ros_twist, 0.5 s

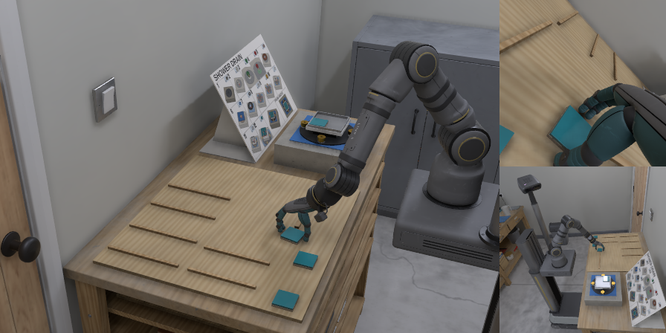R 413 239 25, 2 0 -100, 98 -20 2, 59, tips 13 3 105, 18 75 105, 4 75 105. Base. Camera 79 1462 947, 30 -81 -50, -93 -36 2

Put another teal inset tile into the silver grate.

twist: {linear: {x: 0.000, y: 0.000, z: 0.000}, angular: {x: 0.00, y: 0.00, z: 0.00}}
gripper: {position: 0.043}
thumb: {thumb_x: 0.000, thumb_y: 0.009, thumb_z: 0.000}
index: {index_x: 0.000, index_y: -0.014, index_z: 0.000}
middle: {middle_x: 0.000, middle_y: -0.014, middle_z: 0.000}
cmd_vel: {linear: {x: 0.000, y: 0.000}, angular: {z: 0.000}}
